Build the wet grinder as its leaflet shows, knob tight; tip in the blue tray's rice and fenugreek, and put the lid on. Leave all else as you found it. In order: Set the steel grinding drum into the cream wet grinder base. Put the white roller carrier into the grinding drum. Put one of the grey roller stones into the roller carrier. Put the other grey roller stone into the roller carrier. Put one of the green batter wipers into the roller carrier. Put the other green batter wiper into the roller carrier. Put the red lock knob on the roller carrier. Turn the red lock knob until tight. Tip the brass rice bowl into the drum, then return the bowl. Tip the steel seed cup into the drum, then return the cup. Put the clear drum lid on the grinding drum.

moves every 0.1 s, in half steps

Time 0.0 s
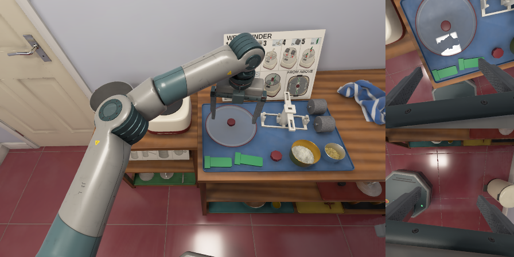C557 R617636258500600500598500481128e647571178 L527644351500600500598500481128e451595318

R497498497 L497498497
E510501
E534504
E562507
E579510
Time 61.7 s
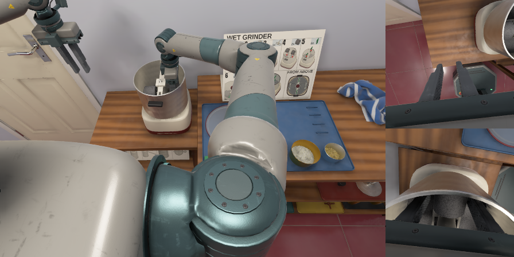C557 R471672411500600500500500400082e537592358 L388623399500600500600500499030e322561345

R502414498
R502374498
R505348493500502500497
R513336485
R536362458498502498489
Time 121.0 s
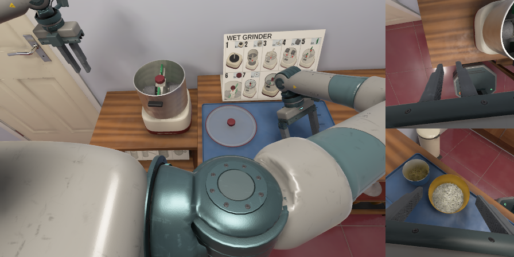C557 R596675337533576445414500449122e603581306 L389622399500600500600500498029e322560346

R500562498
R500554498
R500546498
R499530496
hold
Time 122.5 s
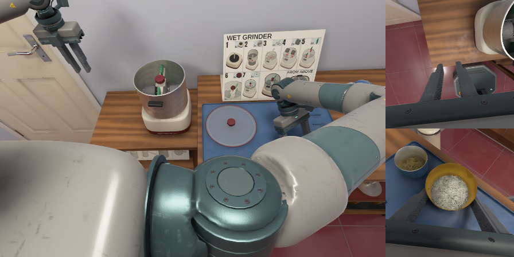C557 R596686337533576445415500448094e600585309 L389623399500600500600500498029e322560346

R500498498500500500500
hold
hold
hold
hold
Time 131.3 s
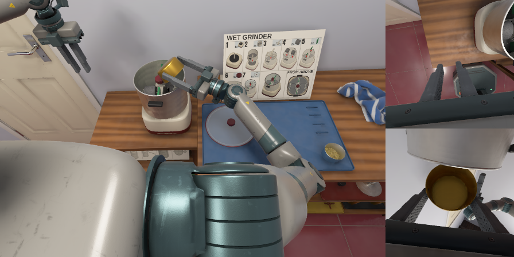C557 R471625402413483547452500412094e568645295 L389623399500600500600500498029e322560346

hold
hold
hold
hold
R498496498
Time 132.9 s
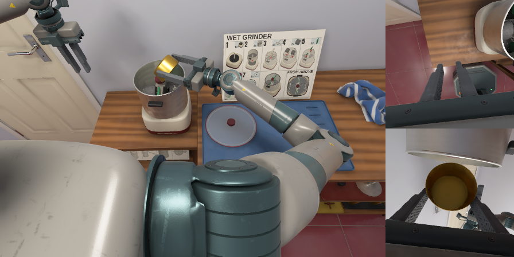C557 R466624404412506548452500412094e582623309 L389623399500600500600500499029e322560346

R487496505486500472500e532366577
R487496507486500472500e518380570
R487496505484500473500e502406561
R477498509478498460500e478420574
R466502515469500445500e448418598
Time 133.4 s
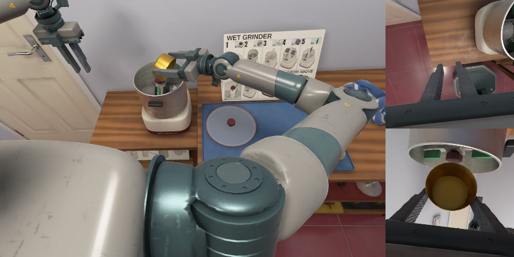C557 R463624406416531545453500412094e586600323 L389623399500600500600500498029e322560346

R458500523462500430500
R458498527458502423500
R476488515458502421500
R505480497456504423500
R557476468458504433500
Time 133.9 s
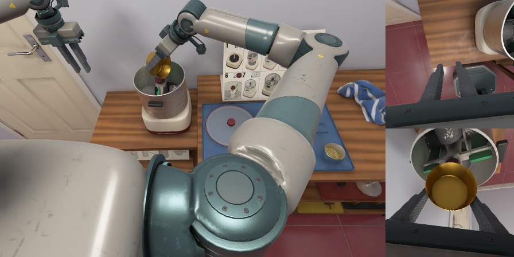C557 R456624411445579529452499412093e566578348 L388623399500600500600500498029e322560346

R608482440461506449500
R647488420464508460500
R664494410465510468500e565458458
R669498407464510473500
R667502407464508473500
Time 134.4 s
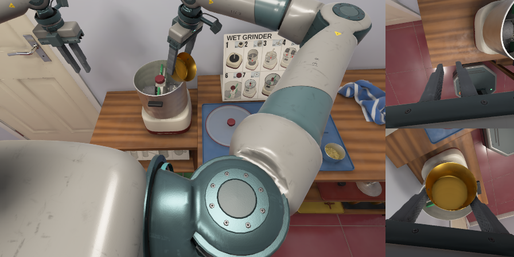C557 R483622397474596509445492417094e572564345 L389622399500600500600500498029e322560346

R665512408466508472500
R661524409468510472500
R658544411470512471500e558502444
R654560414472512471500e556512444
R651574417474512473500e550516445
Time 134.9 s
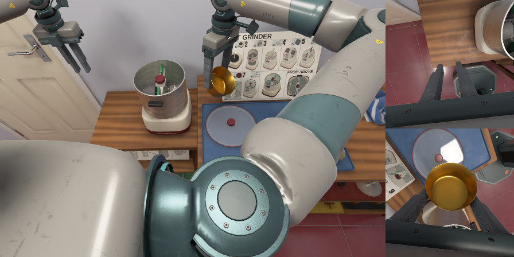C557 R516627380493599489437487424094e586563332 L389623399500600500600500498029e322560346

R647582418474512473500
R645584418474514473500
R643584418476514472500
R643582420476514472500
R643582420476514472500
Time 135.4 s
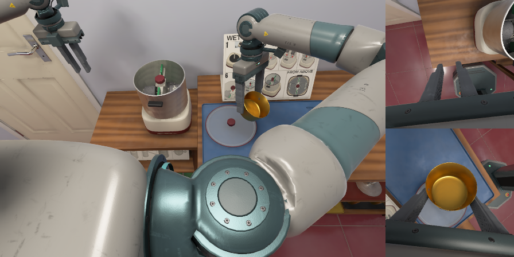C557 R546645364510595471427487432094e596568320 L389623399500600500600500498029e322560346

R641580421476514472500
R639580421478512472500e523524461
R639582421478512472500
R638582424480512471500
R630582427482514471500
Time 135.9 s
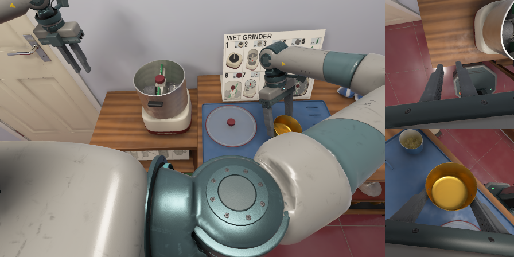C557 R575662348524586455419491442094e601574311 L389623399500600500600500498029e322560346

R621582433484514471500
R601580443487510476500
R575576458491506484500
R546566475
R522556487
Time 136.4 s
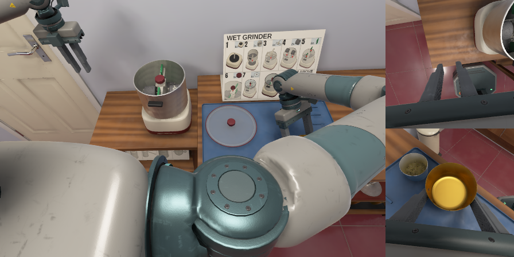C557 R595679337532577445414499448094e601581308 L389622399500600500600500498029e322560346

R507544495
R499536496
R498524498
hold
hold
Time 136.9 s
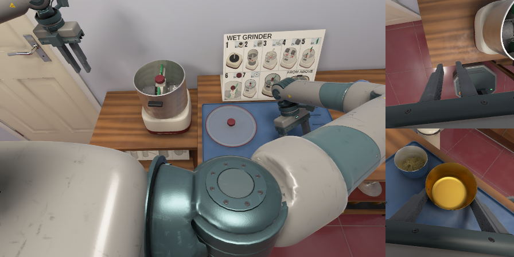C557 R596686337533576445414500448094e600585310 L389622399500600500600500498029e322560346

hold
hold
R498502498500500500521
hold
hold
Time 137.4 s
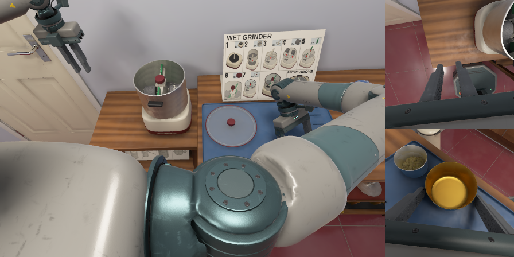C557 R596687337533576445415500448115e600585310 L389623399500600500600500498029e322560346

hold
R498488498
R498466498
R502440498500498500500e512470487
R514416497500492500497e520458476
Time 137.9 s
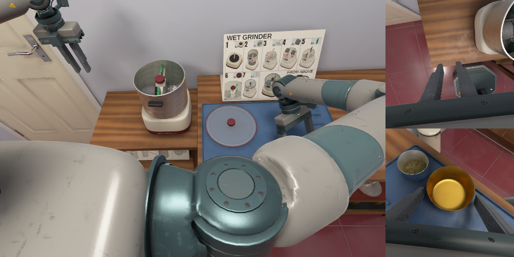C557 R596681337534577445415500448113e601583309 L389622399500600500600500498029e322560346

R529408494500482500500e525450464
R551428492500462502493
R568456493500444502485
R578480493500430500500
R583492496502426500494
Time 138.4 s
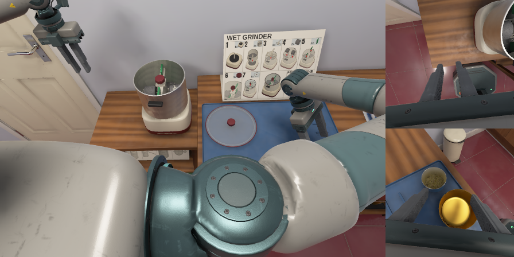C557 R608670336549577460437499423090e607575298 L389623399500600500600500498029e322560346

R578498495502426500500
R571500496502432500500
R564502495500444498500
R554504495499458496500
R536502497
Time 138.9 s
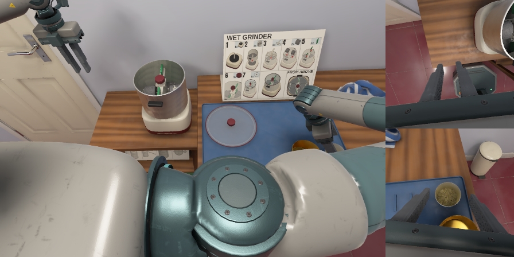C557 R622671335561577482471500404091e612572283 L389622399500600500600500498029e322560346

hold
hold
hold
hold
R497522496
R497546496
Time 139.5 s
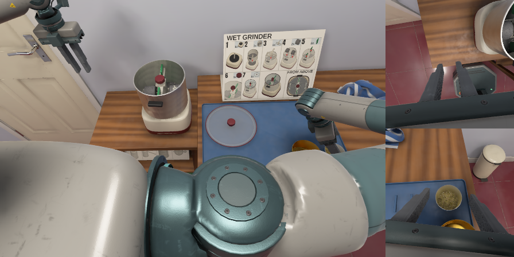C557 R624672335562577485476500403091e612572281 L389623399500600500600500498029e322560346

R495560497
R496558499
R496550499e490514533
R498544498
R498528498
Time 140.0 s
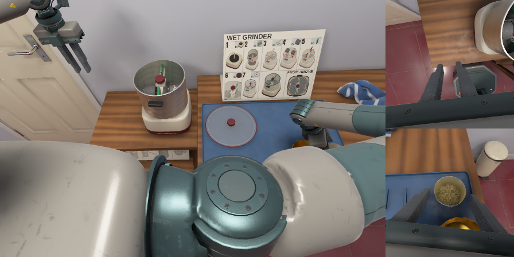C557 R624683335562577484476500403091e610576288 L389623399500600500600500498029e322560346

hold
hold
R498498498500500500460
R498498498500500500460
R500498498500500500460
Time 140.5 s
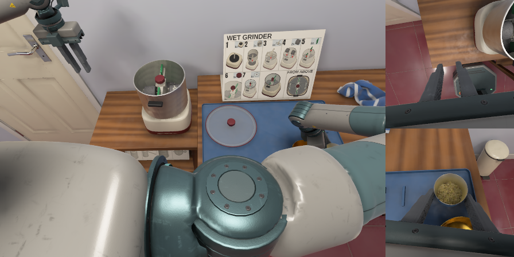C557 R624685335562577484476500403070e610577289 L389622399500600500600500498029e322560346

R500498498500500500490
R500498498500498500490
R500498498500500500490
hold
hold
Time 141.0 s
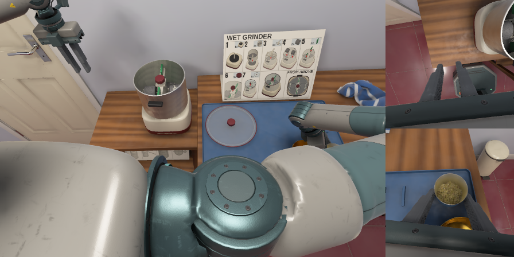C557 R624685335562577484476500403068e610577289 L389623399500600500600500498029e322560346

hold
hold
hold
R498470498
R498438498
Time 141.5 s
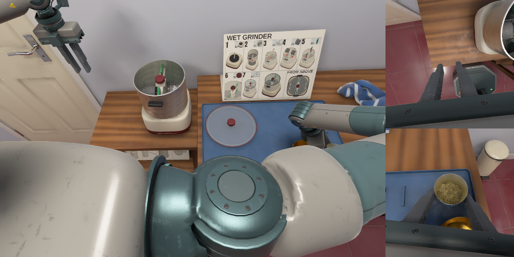C557 R624685335562577484476500403068e610577288 L389623399500600500600500498029e322560346

R496396499
R490374500
R462378514503502504500
R428398529504504507500
R397424545504504511500
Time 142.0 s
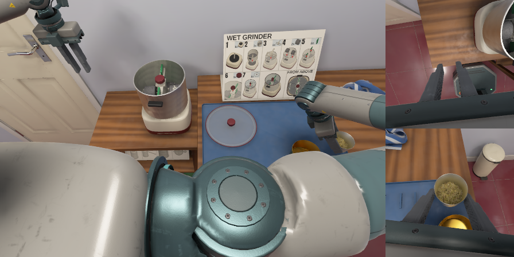C557 R621665336561578485476501403068e613570280 L389622399500600500600500498029e322560346

R376442555504504511500e482488575
R367454559505506513500
R365458558505506513500
R364460556505506515500
R364460556507506515500
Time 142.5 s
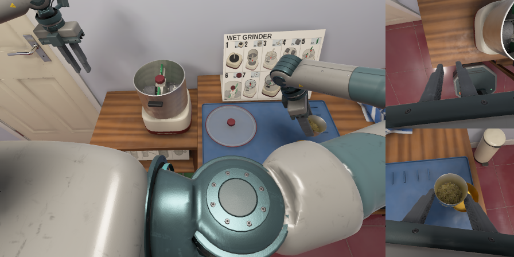C557 R593653349552584486472502404068e608569296 L389623399500600500600500498029e322560346

R365460558507506515500
R363460558507506515500
R365460558505506515500e447486600
R365460558505506515500
R365458558507506515500
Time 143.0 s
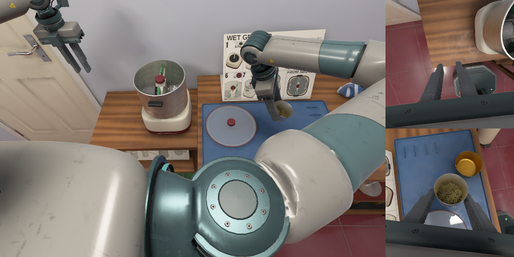C557 R565646361543590487467502406068e599567315 L389623399500600500600500498029e322560346

R365458558507506515500
R365458558507506515500
R365460558507506515500
R365460558507504515500e426484580
R365460558507504515500
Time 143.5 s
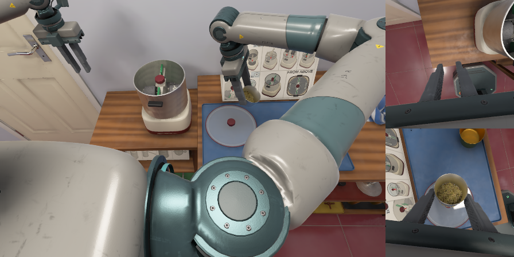C557 R538638374533594490463503407068e586564333 L389623399500600500600500498029e322560346

R367458557507506515500
R365460558507506515500
R365464558507506515500
R363468560507504515500
R363474558507506517500
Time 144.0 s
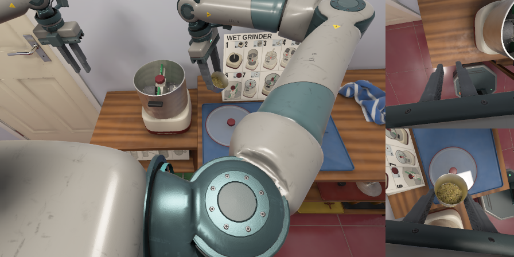C557 R513631385524597493459503409068e568562347 L389623399500600500600500498029e322560346

R363482560507506517500e400494559
R363490558507506517500
R361494560507504517500
R361500560507504517500
R361504560507504517500
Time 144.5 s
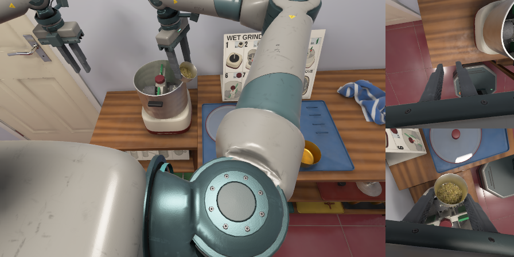C557 R481628399511599496455502411068e547561358 L388623399500600500600500498029e322560346

R367510557505504517500
R374510556505504515500
R395510545505504513500
R420508536506504511500
R451506520
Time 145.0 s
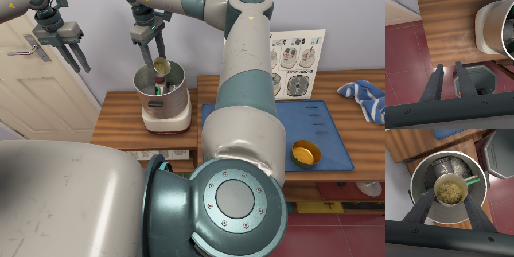C557 R456630410501600498452499412068e528564364 L388623399500600500600500498029e322560346

hold
hold
hold
hold
hold
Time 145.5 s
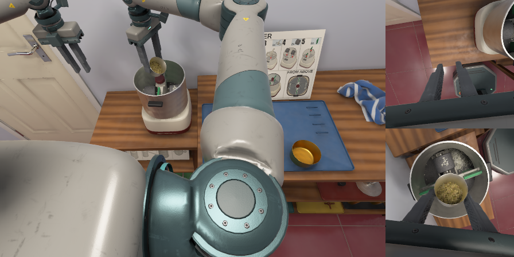C557 R453631411499600500452500412068e526565365 L388623399500600500600500498029e322560346

hold
hold
R506498499
hold
hold
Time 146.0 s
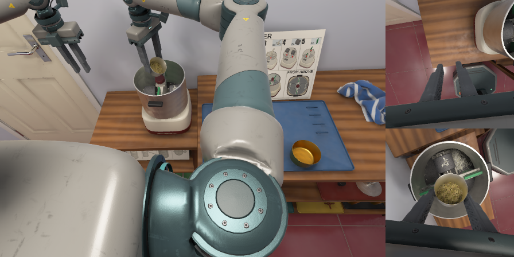C557 R454631411500600500452500412067e526565365 L388623399500600500600500498029e322560346

hold
hold
R505496497509500516500
R509494496519500533500
R513492493526500548500
R515492491527500552500
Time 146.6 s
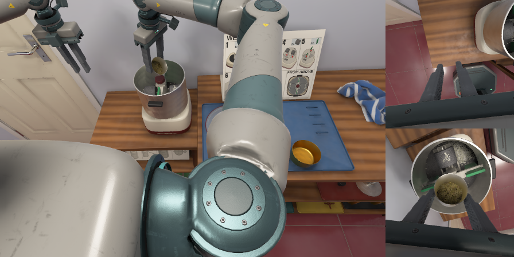C557 R455630411482598510452500412068e537568362 L388623399500600500600500498029e322560346

R515492491524500548500
R511494492521500543500
R509496492520498537500
R509496492519498535500
R511498492518500531500
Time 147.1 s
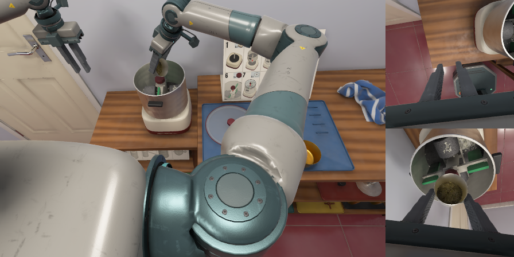C557 R457630410456586524452500412068e559578352 L388623399500600500600500498029e322560346

R513498491516500531500
R513500491516500531500
R511500492516500531500
R510500490516500531500
R511498492516500531500
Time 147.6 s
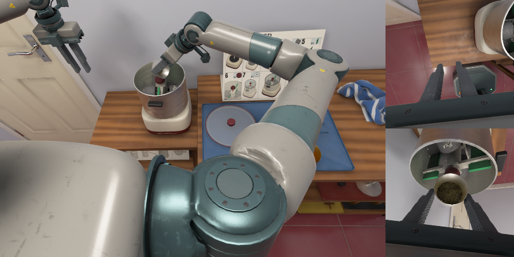C557 R459630409438571534452500412068e571588342 L389623399500600500600500498029e322560346

R513498491516500531500
R513498491516500531500
R513498491518500529500
R513496491518500529500e533536451
R512496489516500531500
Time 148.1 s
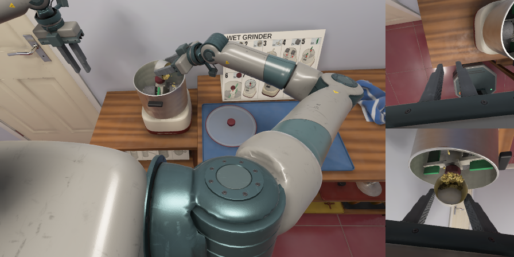C557 R462630408425552541452500412068e580598331 L389623399500600500600500498029e322560346

R512494489516500531500
R512496489516500531500
R513494491516500531500
R512496489516500531500
R513498491518500529500
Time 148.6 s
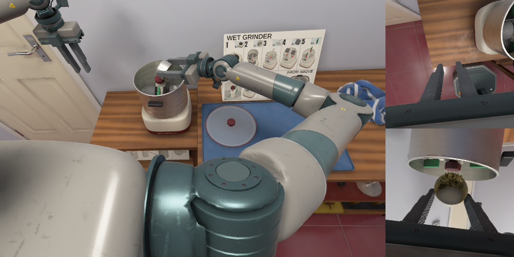C557 R464629406416532545453499412068e585605321 L389623399500600500600500498029e322560346

R513500491518500529500
R513498491518500529500
R511500492516500531500
R513498491516502531500
R513500491519502533500
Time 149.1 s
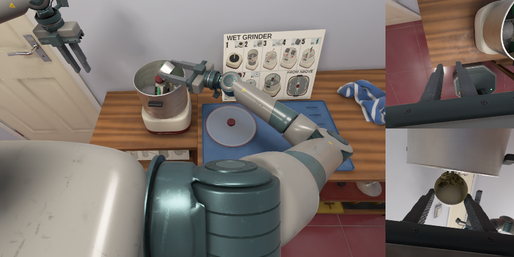C557 R467630405412506547453500412067e581625308 L389623399500600500600500498029e322560346

R515500491518502531500
R515502491518502531500
R515502491516502529500
R509502492513502522500
R505500495
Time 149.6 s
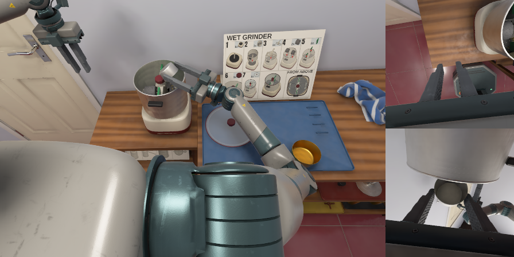C557 R469631403413484547452500412067e565648295 L389623399500600500600500498029e322560346

R502498498503500505500
hold
hold
hold
hold
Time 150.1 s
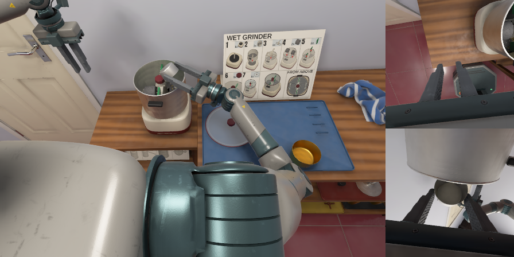C557 R470631403413483547452500412067e562650294 L389623399500600500600500498029e322560346

hold
R497498496
hold
hold
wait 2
R490494502491500484500
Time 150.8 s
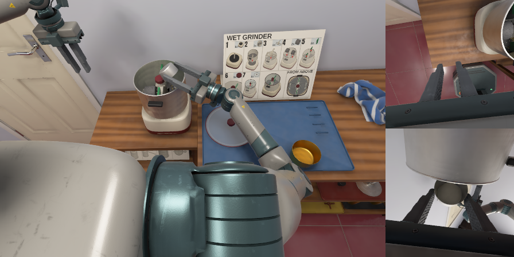C557 R469631403413483547452500412067e562650294 L389623399500600500600500498029e322560346

R483492505483500467500
R480490510476500454500e615352593
R483494507475500454500e599340598
R487496507475500456500e572348596
R487496507477500458500
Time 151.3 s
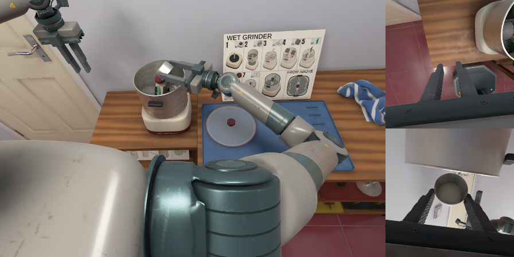C557 R465630405413512547453500412067e580625309 L389623399500600500600500498029e322560346

R485496507476500454500e521370594
R480498510470500443500e490382604
R476500515462502432500e457388621
R473496518458502425500
R479490516458502423500
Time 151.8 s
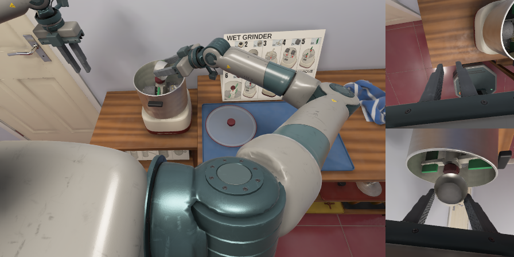C557 R460630408426555539453499412067e578601331 L389622399500600500600500498029e322560346

R499480504460502420500
R532474487463500426500
R584476461471500436500
R629482440480498449500
R656490424486496460500
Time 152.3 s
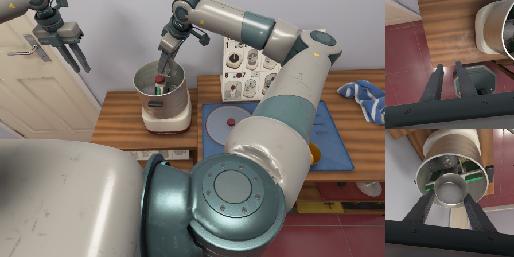C557 R466627406460589523452501412067e567579347 L388623399500600500600500498029e322560346

R667494420487496464500
R669498419485496466500e576462442
R668504422485496466500e577466436
R666510422485494466500e574472432
R666520420485494466500e569484429
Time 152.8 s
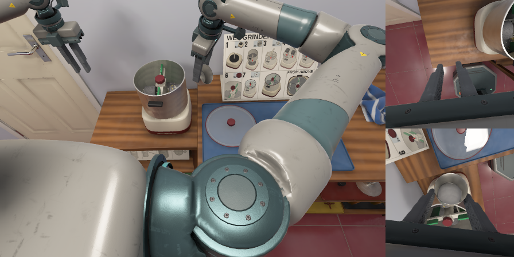C557 R503626390485598514456506411067e584571334 L389623399500600500600500498029e322560346

R664530420485494466500e565490428
R664536420485494468500
R662542423485494468500
R662544423487494468500
R660544423487494468500
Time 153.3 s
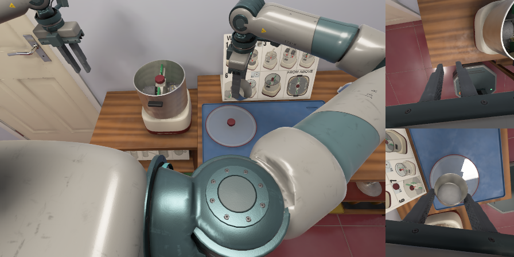C557 R537633375508600504461507408067e597570318 L389623399500600500600500498029e322560346

R660544423487494468500
R660542423485494468500
R658542424485494468500e537502421
R658542424485494468500e533500422
R657544426485492468500e530498425
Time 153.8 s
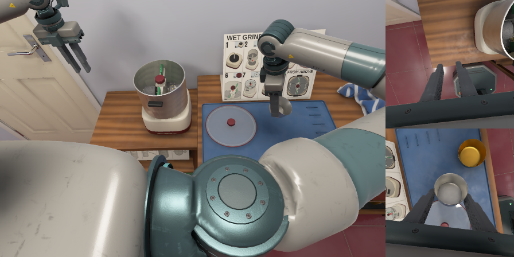C557 R570643360530595496466506406067e607570300 L389622399500600500600500498029e322560346

R657544426485492468500
R657544426485492468500
R657542426485494468500
R655546426485494468500
R647558430486494470500
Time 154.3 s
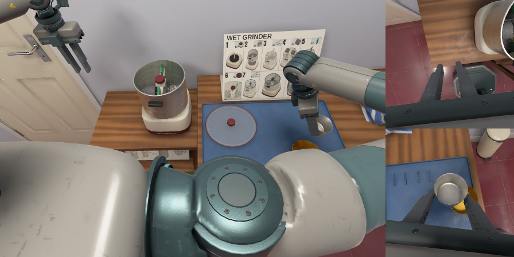C557 R602652345550586488472503404067e612571283 L389622399500600500600500498029e322560346

R632576437486492472500
R603598453490494480500
R569612468493496487500
R537612482498498492500
R516598491
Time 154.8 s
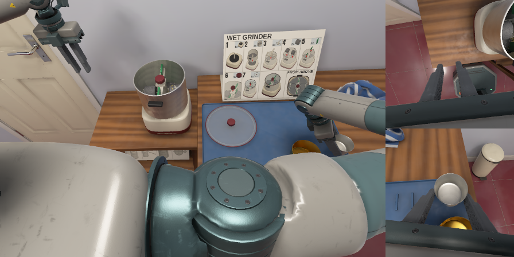C557 R623672336562577484475499403067e612576281 L389622399500600500600500498029e322560346

R505576495
R501556496
R497540496
R498530498
hold
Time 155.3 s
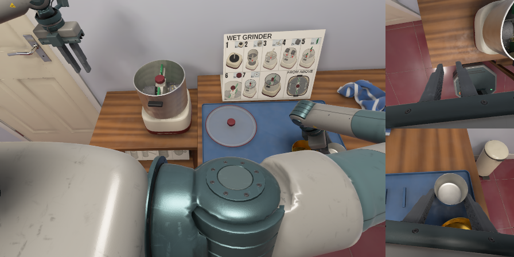C557 R624685335562577484475500403067e611581285 L389622399500600500600500498029e322560346

R498506498
R498500498
hold
hold
R498500498500500500515
hold
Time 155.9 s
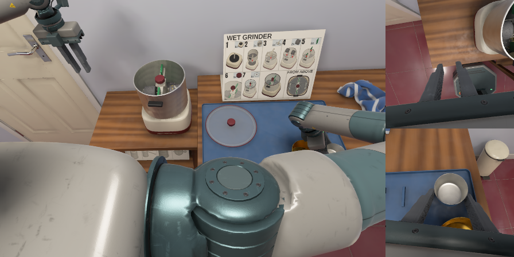C557 R624686335562577484476500403082e610581285 L389623399500600500600500498029e322560346

hold
hold
R498488498
R498462498
R488434502500500502497
